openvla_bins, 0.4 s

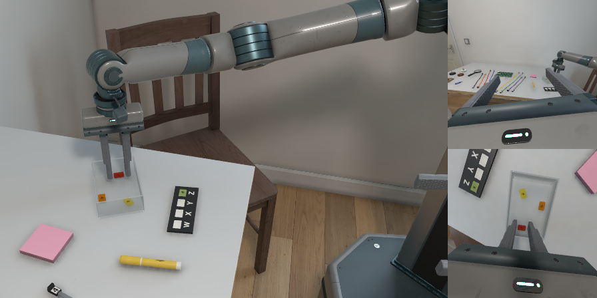R -249 52 1111, -3 84 55, -96 13 -26, 31. L 293 101 650, -100 -3 5, 6 -75 65, 128. Camera 778, 6 -78 -62

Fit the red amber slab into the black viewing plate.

127 131 131 128 128 128 61 128 128 128 128 128 128 255
